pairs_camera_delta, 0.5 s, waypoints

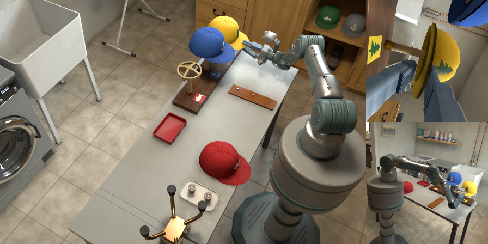R 348 -443 1940, -86 -46 23, 8 -57 -82, 20. Base. Camera 1422, 0 -61 -80

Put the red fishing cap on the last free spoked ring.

position x=+49 y=+24 z=-39 rotation rx=-0.1 ry=+0.1 rz=+0.0 grip=+6 | base forward=+0 left=+0 turn_left=+0.0
